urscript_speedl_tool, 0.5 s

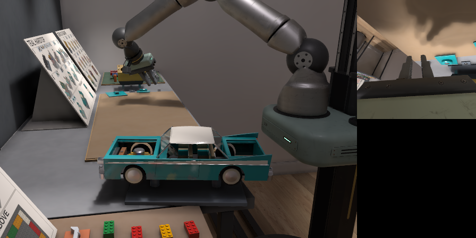R -109 251 1309, 42 80 43, -90 28 34, 18. Base. Camera 323, 0 30 95, 100 0 0

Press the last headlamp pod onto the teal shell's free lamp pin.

speedl(in_tool([-0.165, 0.066, 0.134, -0.09, -0.23, 0.61]), a=5)
rq_move(212)
set_base([0.000, 0.000, 0.000])
